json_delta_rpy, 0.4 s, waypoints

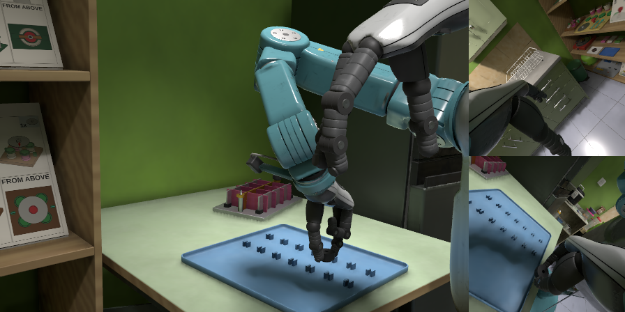R 297 -294 102, 1 0 -100, -99 -10 -1, 12, tips 15 27 124, 15 64 125, 6 44 65. L 542 6 337, -1 0 -100, -100 0 1, 96, tips 15 12 123, 21 -106 124, 4 -106 125. Base. Camera 857 269 400, -54 -82 -18, -84 54 3

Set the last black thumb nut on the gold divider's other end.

{"right": {"position": {"x": -27.0, "y": -43.6, "z": 7.9}, "rotation": {"roll": 0.0, "pitch": 0.2, "yaw": -26.6}, "grip": 0.00, "thumb": {"thumb_x": 1.2, "thumb_y": 11.5, "thumb_z": -2.8}, "index": {"index_x": 1.7, "index_y": -11.6, "index_z": -3.3}, "middle": {"middle_x": 0.0, "middle_y": 1.0, "middle_z": -2.2}}, "left": {"position": {"x": -0.1, "y": -0.5, "z": 0.1}}, "base": {"forward": 0.2, "left": 0.0, "turn_left": 0.0}}
